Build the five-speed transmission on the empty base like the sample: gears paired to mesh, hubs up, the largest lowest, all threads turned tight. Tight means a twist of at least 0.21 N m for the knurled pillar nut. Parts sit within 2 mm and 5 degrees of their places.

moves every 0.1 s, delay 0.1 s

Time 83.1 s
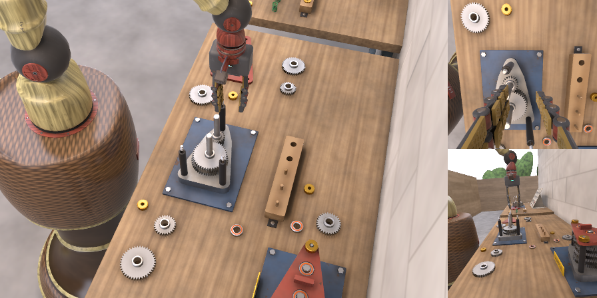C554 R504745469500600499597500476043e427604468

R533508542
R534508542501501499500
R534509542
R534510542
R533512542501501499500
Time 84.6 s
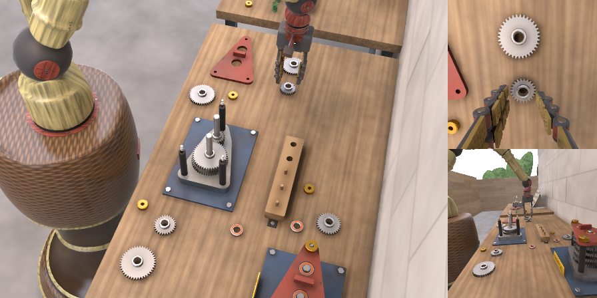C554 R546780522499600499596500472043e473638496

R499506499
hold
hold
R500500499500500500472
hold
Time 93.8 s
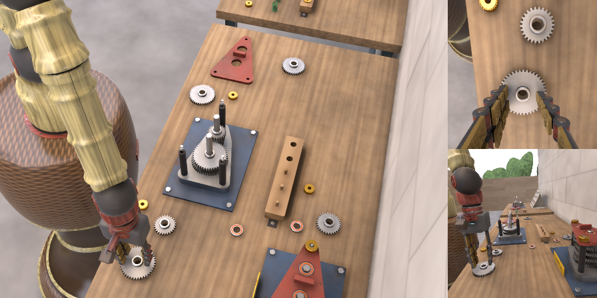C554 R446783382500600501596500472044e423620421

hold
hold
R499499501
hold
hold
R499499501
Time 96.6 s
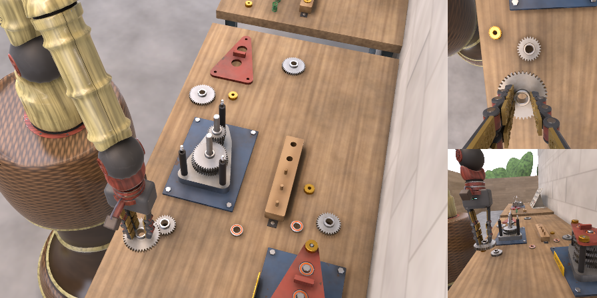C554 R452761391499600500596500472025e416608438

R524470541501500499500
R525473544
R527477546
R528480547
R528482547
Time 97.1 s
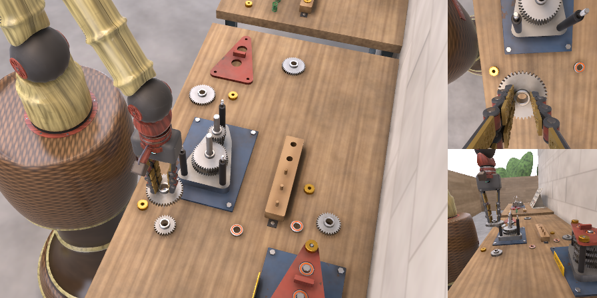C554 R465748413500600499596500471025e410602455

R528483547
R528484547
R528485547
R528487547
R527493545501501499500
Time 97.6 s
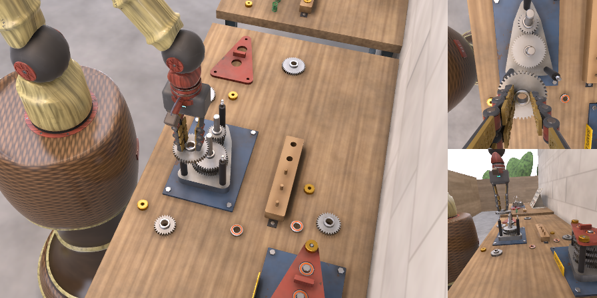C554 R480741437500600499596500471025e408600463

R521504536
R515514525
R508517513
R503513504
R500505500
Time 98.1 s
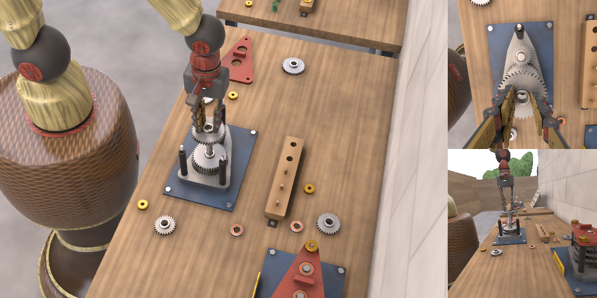C554 R489746451500600499596500471025e416601464

hold
hold
hold
hold
hold
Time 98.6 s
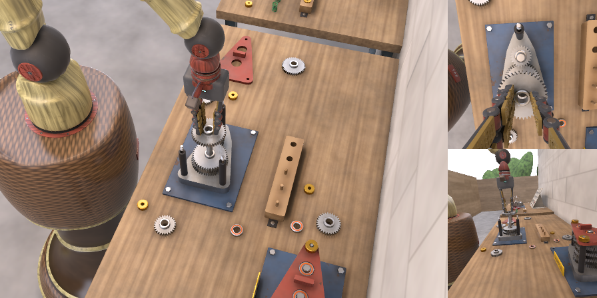C554 R488747451500600500596500471025e417602464

R499498499
hold
R499497499
hold
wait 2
R499500499
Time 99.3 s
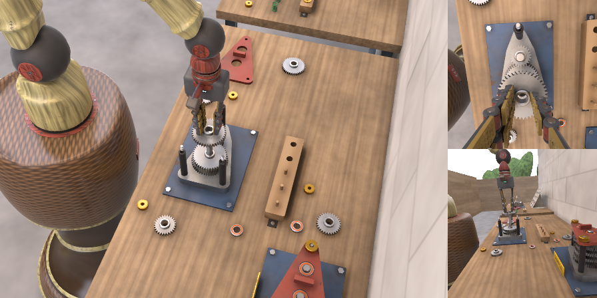C554 R489747451500600500596500470025e417602464

R499502499
R499503500
R499503500
R499504500
R499507499
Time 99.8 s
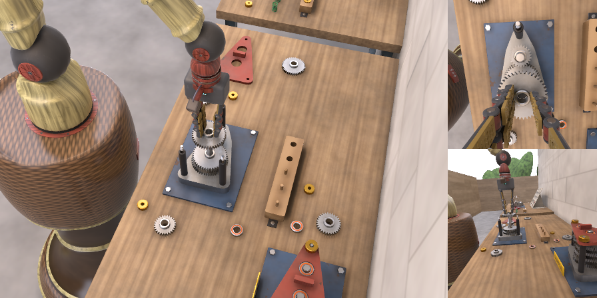C554 R489750451500600500596500471025e419603463

R499511500
R499515500
R499521500
R499525499
R498524499
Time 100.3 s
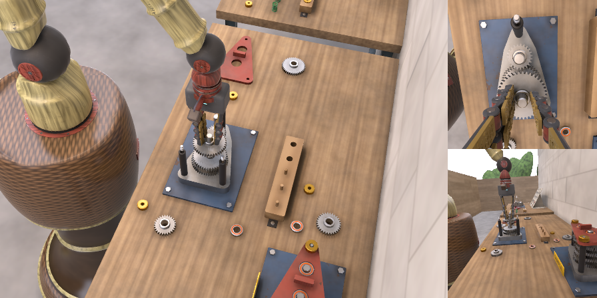C554 R489759451500600500596500471025e425605462

R499518500
R499511500
R499505500
hold
hold
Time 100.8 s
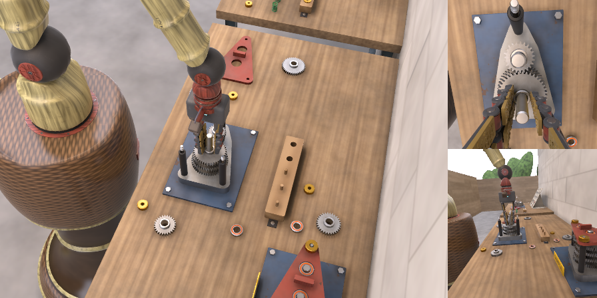C554 R489767451500600500596500471025e433609461

R499500500500500500518
hold
hold
hold
R499499500
R498496499
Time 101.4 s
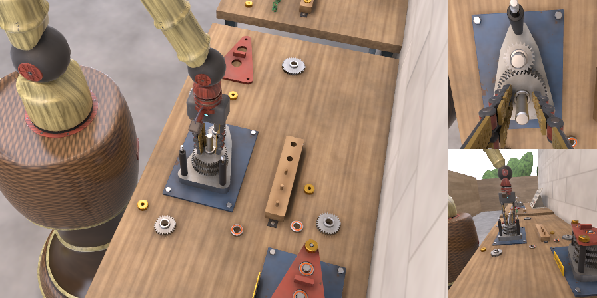C554 R489767451500600500596500471036e433610461

R498489499
R499479500
R499464500
R498453499
R494454492
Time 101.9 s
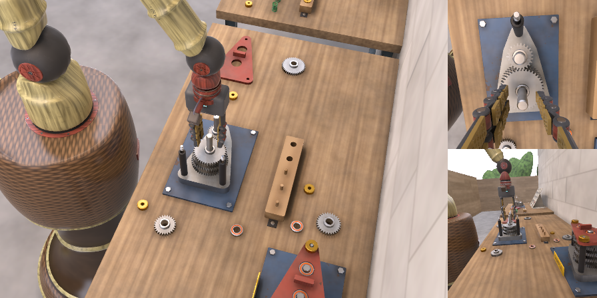C554 R489757451501600500596499471044e426606462

R489463484
R480481470
R474495457
R469507451500499501500
R468512450
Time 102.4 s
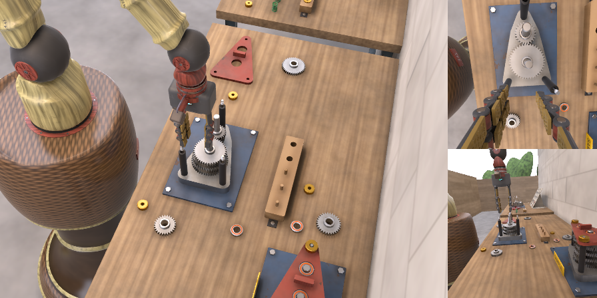C554 R480745437501600500596499471044e412601462

R468519452
R470525455
R473532459
R476539464
R481546472
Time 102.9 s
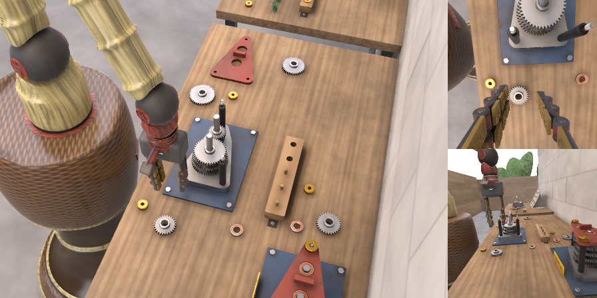C554 R466758414501600501596500471044e415604453

R486550480
R492547489
R495540496499499500500
R497529500
R497518501
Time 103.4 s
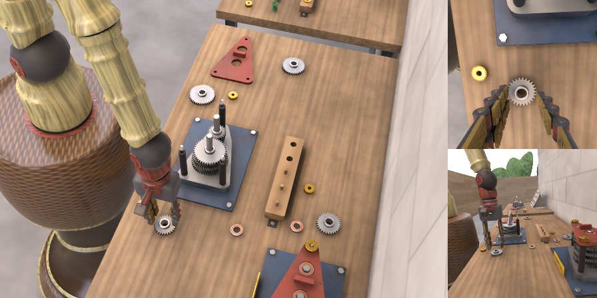C554 R461781407500600501596500472044e429615436

R499508501
R499502501
hold
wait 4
R498498502
hold
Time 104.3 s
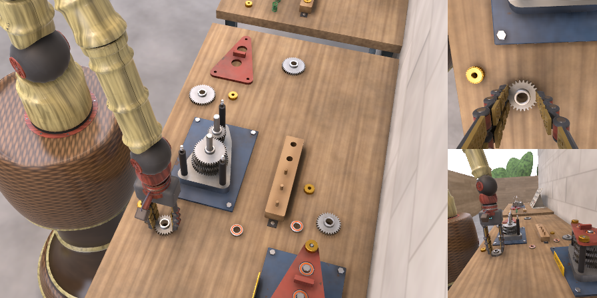C554 R461785407500600501596500472044e432618433

hold
hold
R500499500500500500472
hold
R500499501
hold
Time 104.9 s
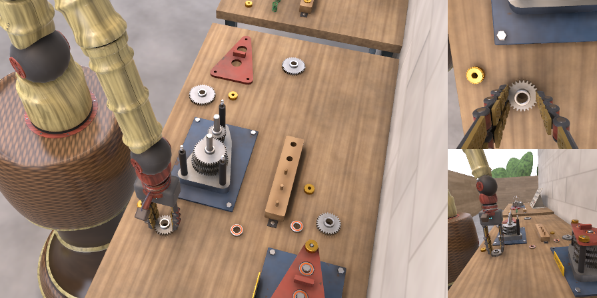C554 R461785407500600501596500472044e432618433

hold
hold
hold
hold
hold
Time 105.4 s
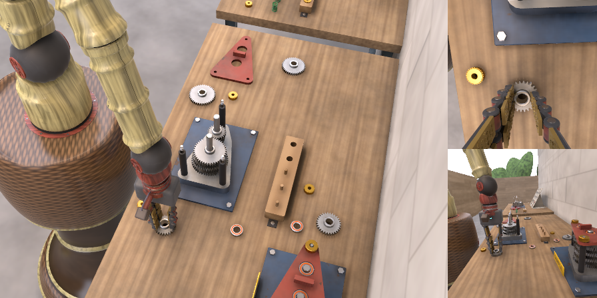C554 R461785407500600501596500472026e432619433

hold
R499490501
R500480502
R501465504
R502453508
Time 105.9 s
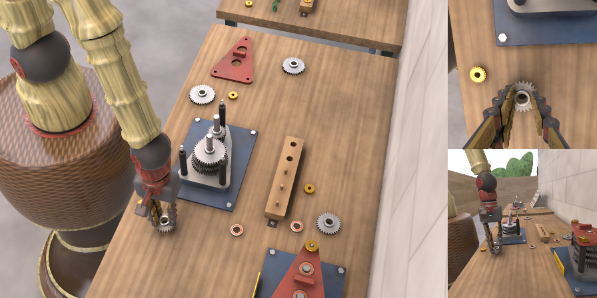C554 R461780407500600501596500472025e430616436

R506446513
R510447519500500500500
R514452527
R518458534
R521465540
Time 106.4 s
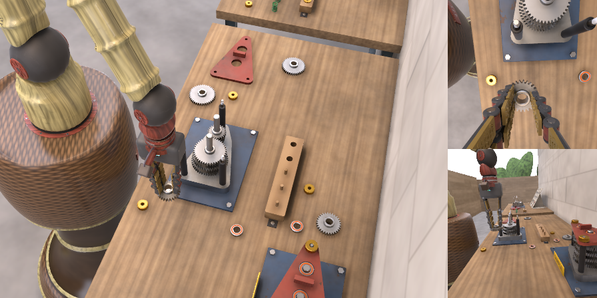C554 R466755417500600499596500472025e415604453

R523472544
R524479547
R525484548
R526489550
R526492550
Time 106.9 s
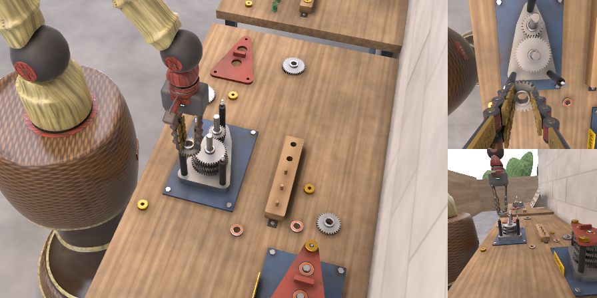C554 R479743440500600499596500472025e408600463

R526495550
R525498548
R522503541
R517508531
R510511518
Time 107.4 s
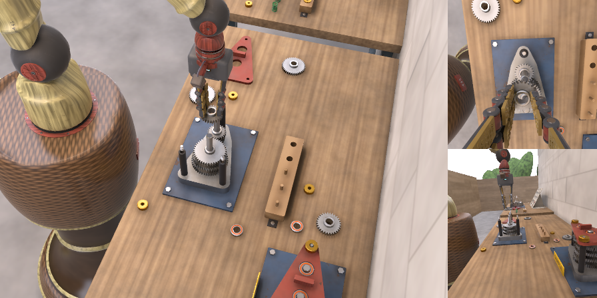C554 R491743463500600499596500472025e415601467

R503511507
R500506501
hold
hold
hold
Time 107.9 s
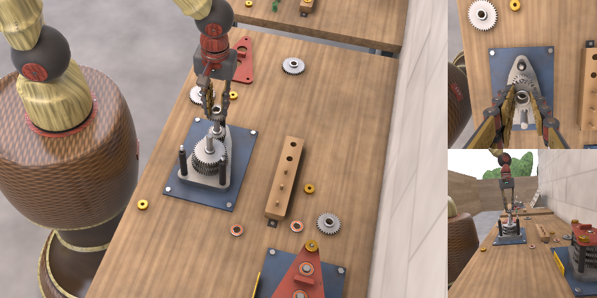C554 R493747467500600500596500472025e420602468

hold
R499499498
hold
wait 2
R500500499
R500502499
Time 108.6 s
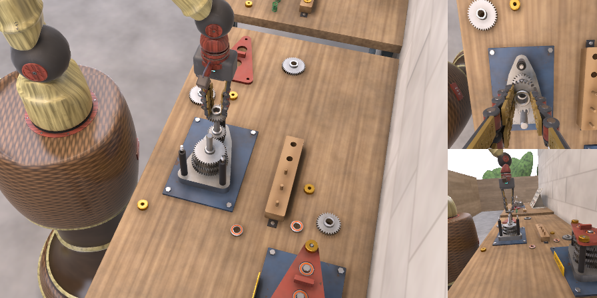C554 R493748466500600500596500472025e420602468

R499504499
R499504499
R499505499
R499507499
R499513499
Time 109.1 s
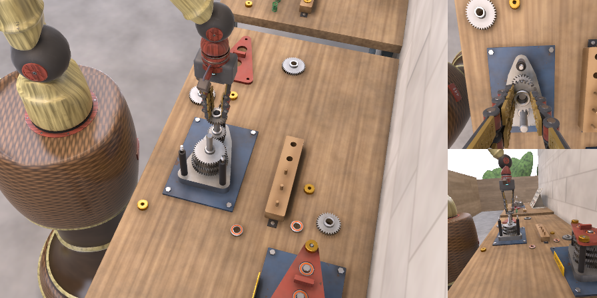C554 R493750466500600500596500472025e423603467

R499518499
R499521499
R499519499
R499514499
R499508499
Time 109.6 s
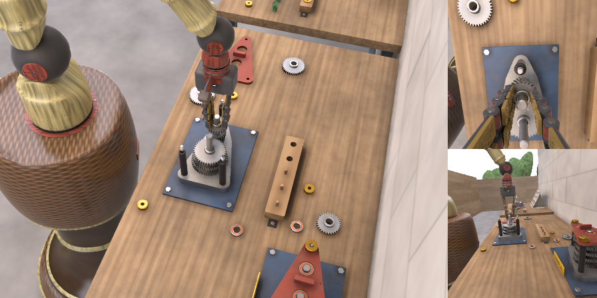C554 R493760466500600500596500472025e430607467

R499502499
hold
hold
R498500499500500500518
hold
hold
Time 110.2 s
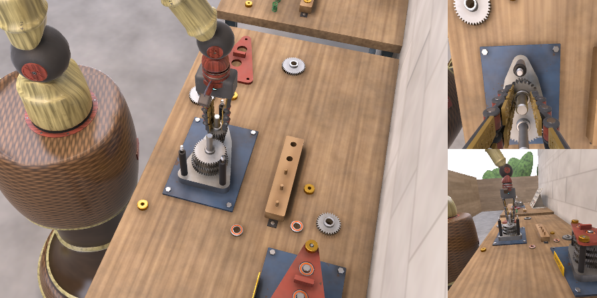C554 R493762466500600500596500472025e432608467

hold
R499499499
R499496500
R499489500
R499481500
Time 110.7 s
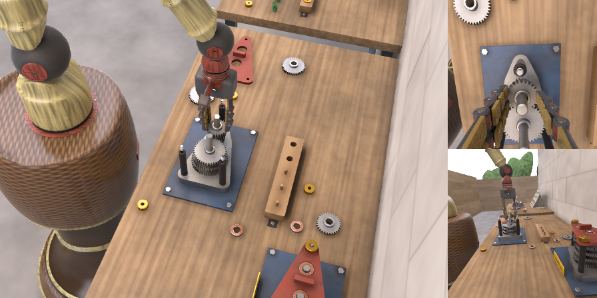C554 R493762466500600500596500472043e432608467

R499468499
R498459502
R496461511
R493472523
R491489537
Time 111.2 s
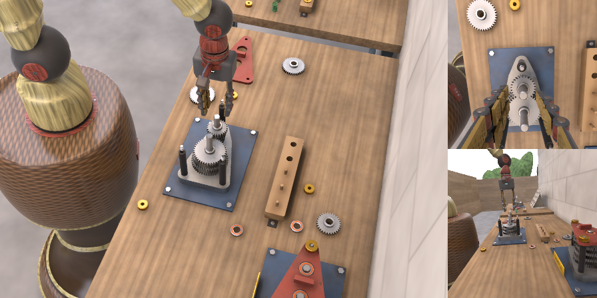C554 R493747468501600500596499472043e419602468

R489503547
R487515551
R487520550
R487524547
R489527545
